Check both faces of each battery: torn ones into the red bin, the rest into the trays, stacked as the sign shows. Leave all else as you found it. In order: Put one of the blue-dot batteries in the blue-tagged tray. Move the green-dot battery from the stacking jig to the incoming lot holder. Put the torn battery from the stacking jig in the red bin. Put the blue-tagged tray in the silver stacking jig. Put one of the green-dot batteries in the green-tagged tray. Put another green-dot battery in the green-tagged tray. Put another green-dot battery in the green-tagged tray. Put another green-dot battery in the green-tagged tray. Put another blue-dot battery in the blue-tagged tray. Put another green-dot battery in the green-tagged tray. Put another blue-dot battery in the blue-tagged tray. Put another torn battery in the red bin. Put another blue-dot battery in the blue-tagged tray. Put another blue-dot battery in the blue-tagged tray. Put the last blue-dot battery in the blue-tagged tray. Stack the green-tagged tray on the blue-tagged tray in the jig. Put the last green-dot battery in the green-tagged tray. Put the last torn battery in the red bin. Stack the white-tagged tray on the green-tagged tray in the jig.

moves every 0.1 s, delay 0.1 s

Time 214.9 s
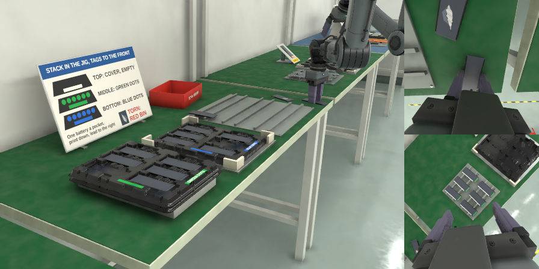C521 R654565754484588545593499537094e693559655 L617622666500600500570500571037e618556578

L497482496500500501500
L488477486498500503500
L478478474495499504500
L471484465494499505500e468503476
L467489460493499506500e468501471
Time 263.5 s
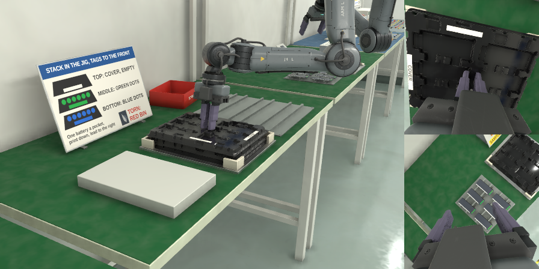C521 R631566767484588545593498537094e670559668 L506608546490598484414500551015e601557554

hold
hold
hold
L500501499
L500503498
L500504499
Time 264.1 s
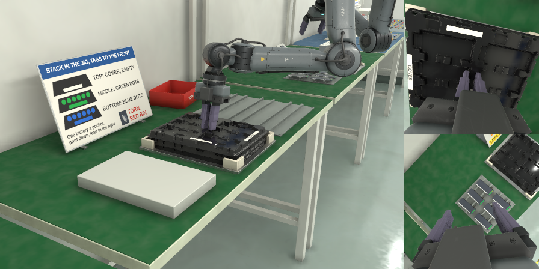C521 R631565767484588545593498537094e670559668 L506608546490598484414500551015e601557554

L500503500499500500500
L500502500
L500501499500500500510
L500500500500500500509
L500500501500500500500
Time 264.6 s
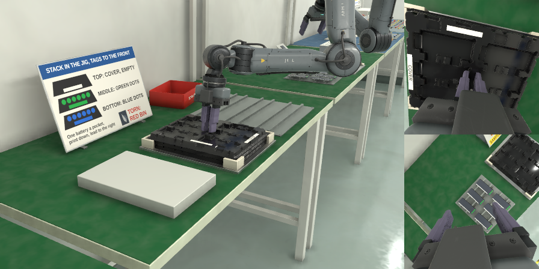C521 R631565768484588545593498537094e670559668 L506610546490598484414500551015e601557554

hold
hold
hold
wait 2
L500493500
L501485501500500500536
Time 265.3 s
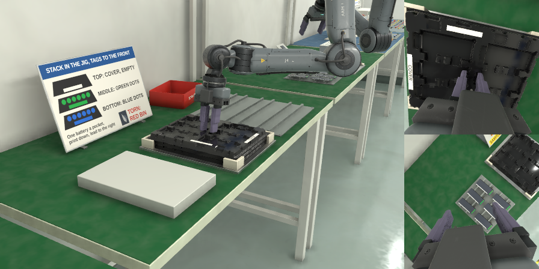C521 R631566767484588545593498537094e670559668 L506610546490598484414500551024e601557554

L503479505
L506476510
L511471518e506496487
L514468524
L515468526
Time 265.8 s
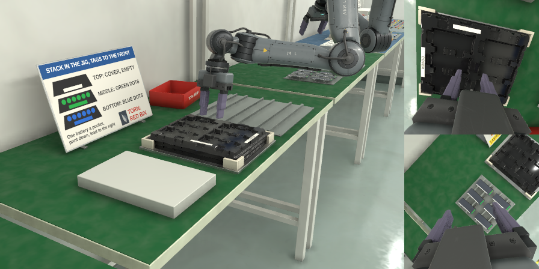C521 R631566767484588544593499537094e670559668 L510596552490598484414500551060e603555546

L515469525
L511476520
L507485513
L504492507
L502497503
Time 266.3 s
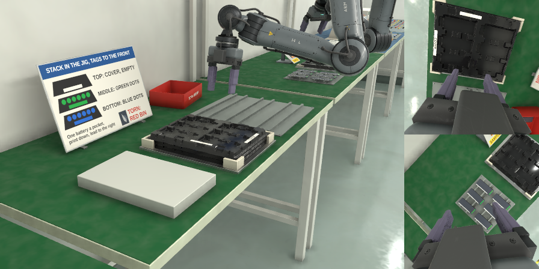C521 R631566767484588545593498537094e670559668 L516583562490598484414500551060e602553540

hold
hold
hold
hold
hold
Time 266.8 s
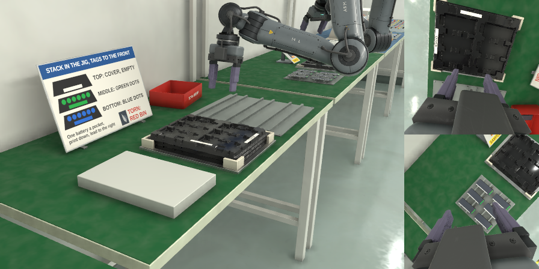C521 R631565767484588545593498537094e670559668 L516582563490598484414500551060e602553540

hold
hold
hold
hold
hold
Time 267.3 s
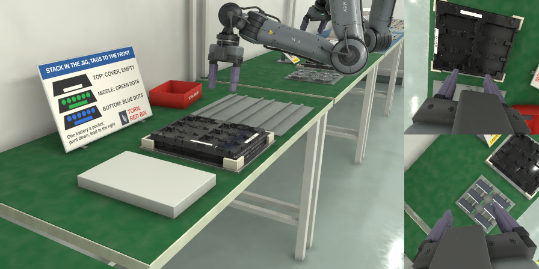C521 R631566767484588545593498537094e670559668 L516582563490598484414500551060e602553540

done
